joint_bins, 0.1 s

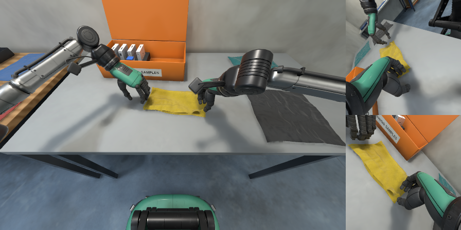R joints 99 58 -85 131 55 -76 64, 485 -116 46, -1 -1 -100, 98 20 -1, 23, tips 15 27 124, 21 65 125, 4 66 125, -13 67 122, -27 69 109. L joints 81 46 -59 90 105 -87 -64, 527 149 35, 0 2 -100, 24 97 2, 37, tips 14 -21 124, 21 -74 125, 4 -73 125, -13 -73 122, -28 -75 109. Torso joints 142. Base. Head 0 38. Camera 197 0 369, 60 0 -80, 0 -100 0

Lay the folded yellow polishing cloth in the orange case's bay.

129 132 131 129 134 129 124 65 128 128 128 128 129 128 128 129 128 128 128 128 128 128 128 130 126 129 128 128 126 131 105 128 128 128 128 128 128 128 127 128 128 128 128 128 127 128 128 128 128 128 128 128
